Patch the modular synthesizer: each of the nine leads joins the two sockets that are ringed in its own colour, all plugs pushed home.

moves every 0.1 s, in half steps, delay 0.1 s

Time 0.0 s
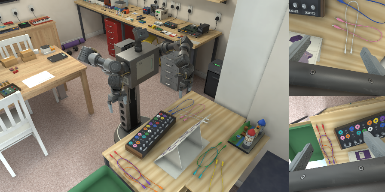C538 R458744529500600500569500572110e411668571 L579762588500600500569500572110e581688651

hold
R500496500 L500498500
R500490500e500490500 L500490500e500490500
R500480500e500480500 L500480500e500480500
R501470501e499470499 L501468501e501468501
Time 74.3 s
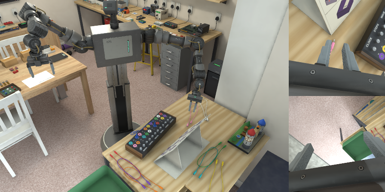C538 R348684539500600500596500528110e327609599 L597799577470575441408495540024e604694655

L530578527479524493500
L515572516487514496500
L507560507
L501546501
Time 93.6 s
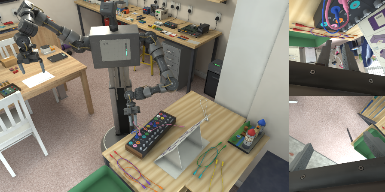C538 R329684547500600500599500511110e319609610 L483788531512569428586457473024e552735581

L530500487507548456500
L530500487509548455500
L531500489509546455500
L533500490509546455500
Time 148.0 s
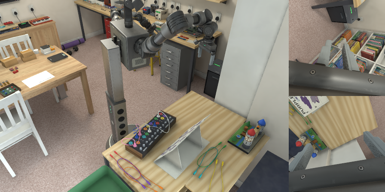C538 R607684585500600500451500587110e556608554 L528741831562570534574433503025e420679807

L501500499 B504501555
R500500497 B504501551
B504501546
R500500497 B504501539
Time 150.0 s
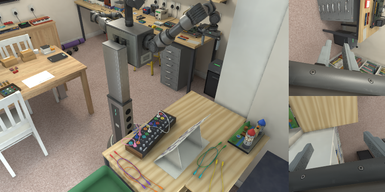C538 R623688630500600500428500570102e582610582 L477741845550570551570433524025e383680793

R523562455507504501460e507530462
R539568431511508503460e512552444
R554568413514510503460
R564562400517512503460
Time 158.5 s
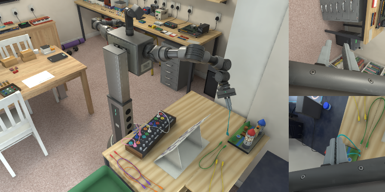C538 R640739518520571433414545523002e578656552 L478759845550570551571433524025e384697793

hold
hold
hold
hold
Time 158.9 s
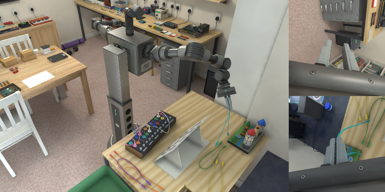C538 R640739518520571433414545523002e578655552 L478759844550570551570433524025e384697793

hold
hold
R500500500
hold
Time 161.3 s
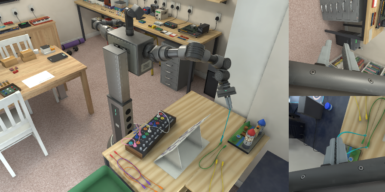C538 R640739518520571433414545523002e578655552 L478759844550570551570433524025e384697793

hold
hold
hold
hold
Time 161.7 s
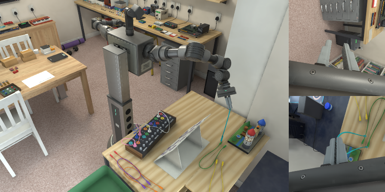C538 R640739518520571433414545523002e578655552 L478759844550570551570433524025e384697793

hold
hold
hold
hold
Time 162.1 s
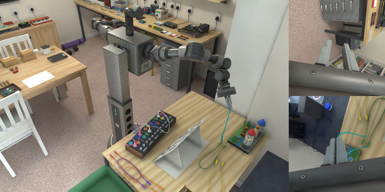C538 R640739518520571433414545523002e578655552 L478759844550570551570433524025e384697793

R499500507501496501500
R498502516504492504500
R500502525508486509500
R498504533511482511500
R497504542514478514500
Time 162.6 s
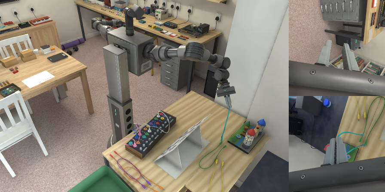C538 R640739522521575437410541518002e576653551 L478759844550570551570433524025e384697793

R495506549515476516500
R495508552515474516500
R495508552515474518500
R494506551515474518500
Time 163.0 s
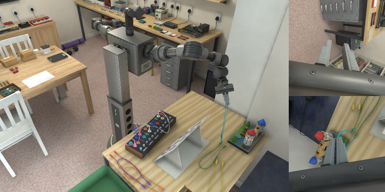C538 R639741532523583449404529505002e574652551 L478759844550570551570433524025e384697793

R491506548517474517500
R486506545517474517500
R481508544517474517500
R477508542517474517500
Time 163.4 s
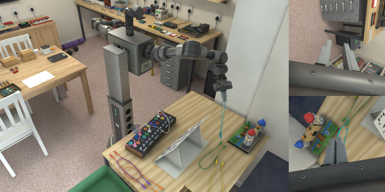C538 R636742544519592465402515487002e572651550 L478759844550570551570433524025e384697793

R471508539517476517500
R471506534517476517500
R470506529515474518500
R469506528515474518500
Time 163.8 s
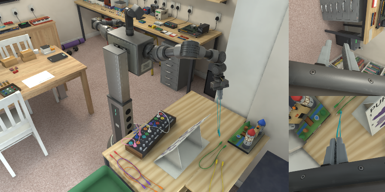C538 R631744550513596477404507473002e569650549 L478759844550570551570433524025e384697793

R464506527517474517500
R462506524517474517500
R462506521515474516500
R457506520515474516500
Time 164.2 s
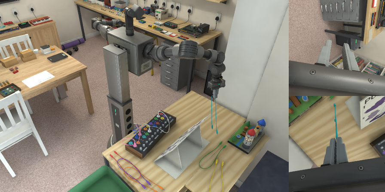C538 R623745556504599490411499455002e566649547 L478759844550570551570433524025e384697793

R455506519515474518500
R452506519515476518500
R453506518515476518500
R452504517517474517500
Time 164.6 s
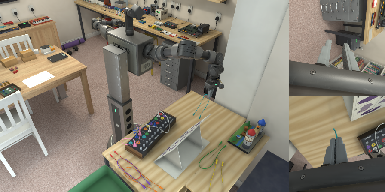C538 R614747560493600501421495439002e564648547 L478759844550570551570433524025e384697793

R450504518517474517500
R450504518517474517500
R450506518515474518500
R452506517515474518500
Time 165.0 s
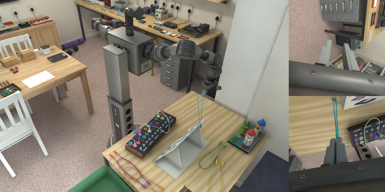C538 R602748564477597511437494423002e564648547 L477759844550570551570433524025e384697793

R452504517515474518500
R450504515517474517500
R450504515517474517500
R455504517515474518500
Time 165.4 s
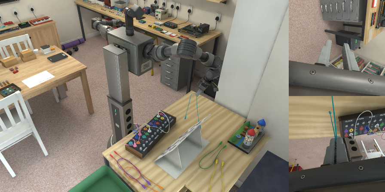C538 R593749567465592516451496413002e565647548 L478759844550570551571433524025e384697793

R459508521514476517500
R470518532513480510500
R486530545511484503500
R505544562509490497500
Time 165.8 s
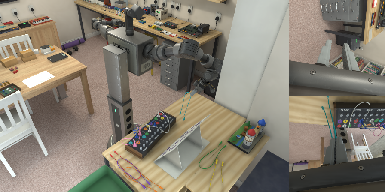C538 R585751572453587518467501406002e570651549 L478759845550570551571433524025e384697793

R524552572506498492500
R533558577503500489500 L500500500
R538560581503500486500
R535560581503500486500
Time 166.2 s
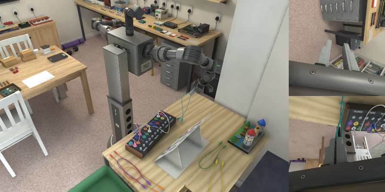C538 R590763587458589519470506405002e578662548 L477759844550570551570433524025e383697793

R535558578503502486500
R533558577504500487500
R535558578506500486500
R533562577506500486500
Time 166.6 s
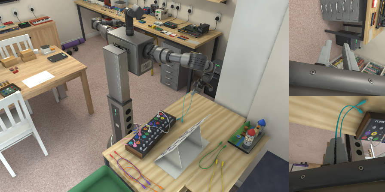C538 R597775604466592522471512405002e588677551 L477759844550570551570433524025e383697793

R532564575503500486500
R531566571503500486500
R529568569504500484500
R528568562504500487500
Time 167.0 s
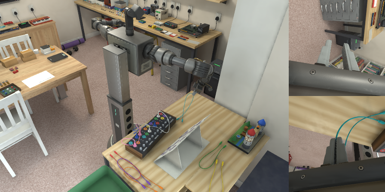C538 R604789620475594524472517406002e596693558 L478759844550570551571433524025e383697793

R525570560503500489500
R524572552503500489500
R521576550503500489500
R518578544503500489500
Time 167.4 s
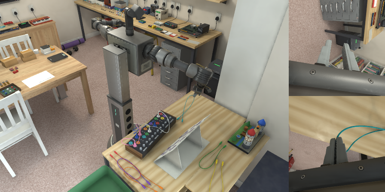C538 R609804632483595527474522406002e600709565 L478759844550570551571433524025e383697793

R518578541503500489500
R517572537503500489500e507552533
R513562533503500492500
R510542524501502493500
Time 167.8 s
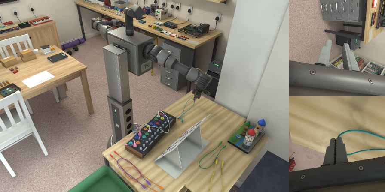C538 R613820640489595529476526406002e602721573 L477759844550570551571433524025e383697793

R506528514500500494522
R504514507501500496500
hold
hold
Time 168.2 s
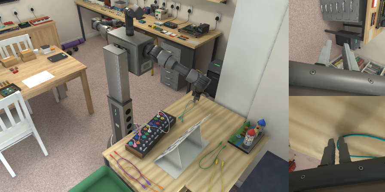C538 R614825643493595530476527407023e602724575 L477759845550570551570433524025e383697793

hold
hold
hold
R500486500
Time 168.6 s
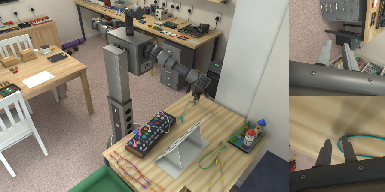C538 R614825643493595530476527407024e602724574 L477759845550570551570433524025e383697793

R500472500
R500452500
R497436500
R500414500
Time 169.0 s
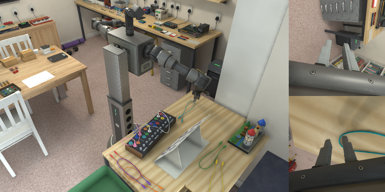C538 R614818643493595530476527407024e602719572 L478759844550570551570433524025e383697793

R500400500
R501386501
R500380500
R500384500
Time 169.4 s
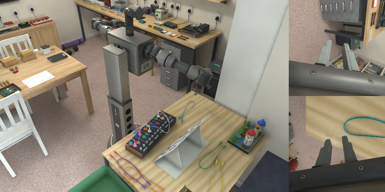C538 R614796643493595530476528407024e602707567 L477759844550570551570433524025e383697793

R500396500
R501416501
R501432501
R499454501
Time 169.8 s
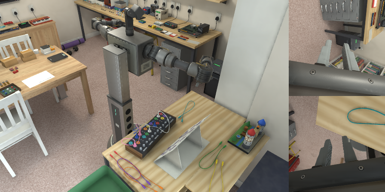C538 R614776643493595530476527407024e602701565 L477759844550570551570433524025e383697793

R500470500
R500484500
hold
hold
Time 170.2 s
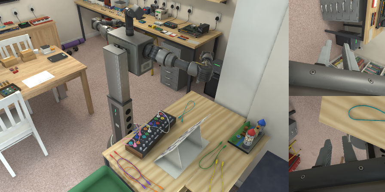C538 R614770643493595530476527407024e602700565 L477759844550570551570433524025e383697793

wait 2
B499500500
B498500500
B496500500
B495500500
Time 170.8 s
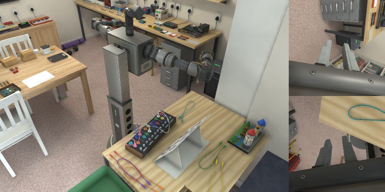C538 R614770643493595530476527407024e601700565 L477759844550570551571433524025e383697792

B494500500
B493500500
B492500500
B492500500
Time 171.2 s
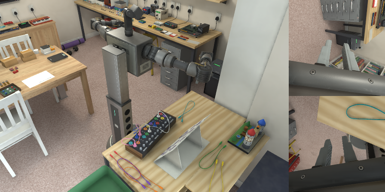C538 R612770641493595530476527407024e599700562 L475759842550570551571433524025e381697790

B491500500
B490500500
B490500500
B490500500
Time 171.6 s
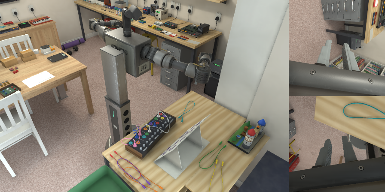C538 R609770637493595530476527407024e596700559 L472759839550570551570433524025e378697787

B490500500
B489500500
B489500500
B490500500
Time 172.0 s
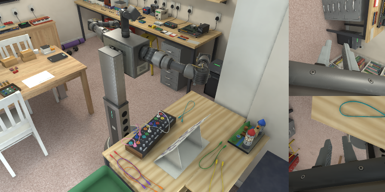C538 R605771634493595530476527407024e593700556 L469759835550570551571433524025e375697784

B491500500
B491500500
B492500500
B493500500
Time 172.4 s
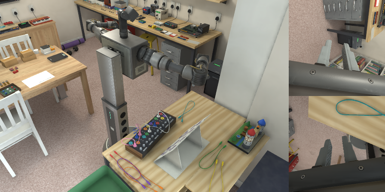C538 R603770632493595530476527407024e590700553 L466759833550570551570433524025e372697781

B493500500
B494500500
B496500500
B497500500
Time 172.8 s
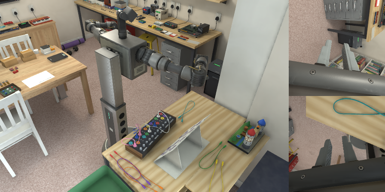C538 R601770629493595530476527407024e588700552 L464759831550570551570433524025e370697779

hold
hold
hold
hold
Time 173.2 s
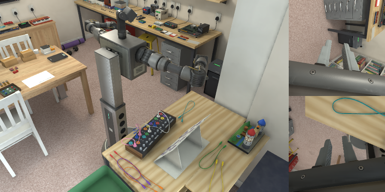C538 R601770629493595530476527407024e588700551 L464759831550570551570433524025e370697779

hold
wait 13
L510500493
L524500485499500499500
L543500475499498496500
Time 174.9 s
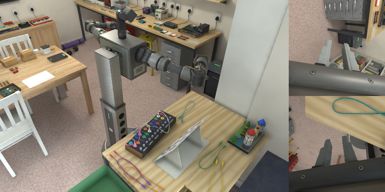C538 R601770629493595530476527407024e588700551 L466759829550570550570433524025e371698780

L558500468
L577500455499498496500
L591498447499496493500
L602498438497496491500
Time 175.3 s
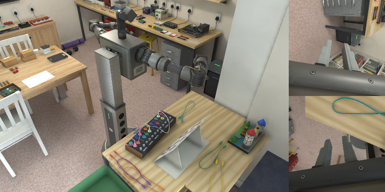C538 R601770629493595530476527407024e588700551 L481759820552569551567431526025e383700785

L609500434497496491500e604508535
L612500434497496491500e619502529
L612500434497496491500
L604500437499498493500
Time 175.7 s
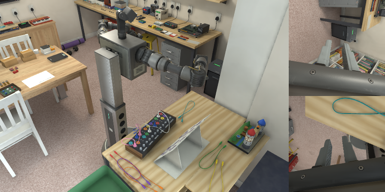C538 R601771629493595530476527407024e588700551 L507759805555566551561427530025e407701791

L591498444499498493500
L574500455497498494500
L558500465499498496500
L540500475499498496500
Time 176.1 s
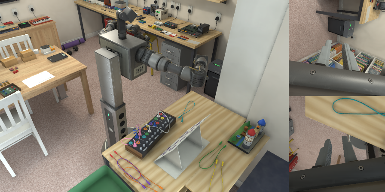C538 R601770629493595530476527407024e588700551 L521759797556565551558425531025e426703791

L526498483
L511500492
hold
L500500500
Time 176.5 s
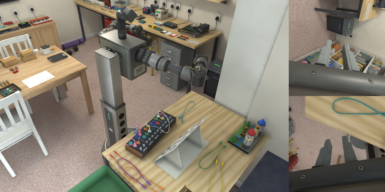C538 R601770629493595530476527407024e588700551 L525759795557564551557424532025e431703791

hold
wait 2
B499500500
hold
hold
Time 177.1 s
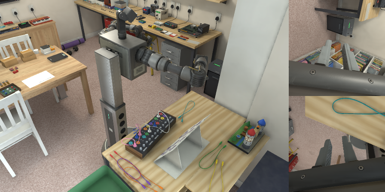C538 R601771629493595530476527407024e588700551 L525759795557564551557424532025e431703790

hold
hold
hold
hold
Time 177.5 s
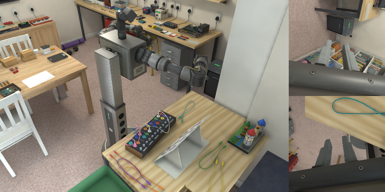C538 R601771629493595530476527407024e588700551 L525759795557564551557424532025e430703790

hold
hold
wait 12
B500500496
B500500492
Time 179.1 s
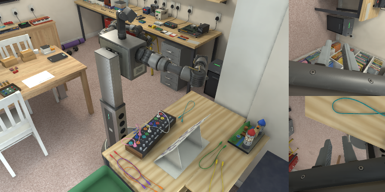C538 R600770629493595530476527407024e588700551 L525759794557564551557424532025e431703791

B500500491
hold
hold
hold
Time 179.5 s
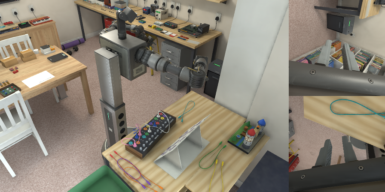C538 R600771626493595530474527407024e586700548 L528759793558564550558424531025e433703791

hold
hold
hold
hold
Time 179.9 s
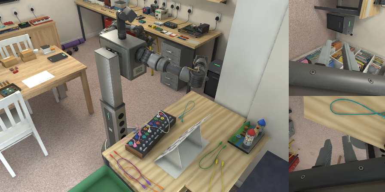C538 R600770626493595530474527407024e586700549 L527759793558564550558424531025e433703791

hold
hold
hold
hold
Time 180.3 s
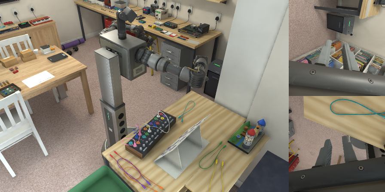C538 R600770626493595530474527407024e586700549 L527759793558564550558424531025e433703791

hold
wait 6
R494500511501502501500
R487502524503504503500
R479502541504506504500
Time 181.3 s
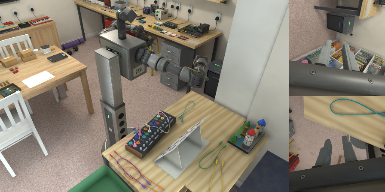C538 R599771628493595531473528408024e587701550 L527759793558564550558424531025e433703791

R471502556506506503500
R461504575508508506500
R456506589510512507500
R450506600511514509500e531542571
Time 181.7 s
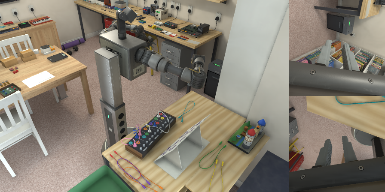C538 R593771641491593535467531411024e592709558 L527759793558564550558424531025e433703791

R443506610513514510500e531540577
R441506614513514510500e531534585
R440506616513516510500e528534594
R440506616513516510500
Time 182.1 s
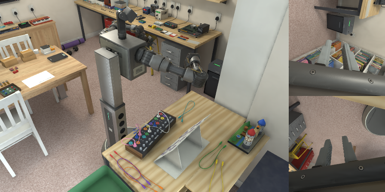C538 R579773667489588545454536419024e598716576 L527759793558564550558424531025e433703791

R441506614513514510500
R443506613513514510500
R441506614513516510500
R443506613513516510500
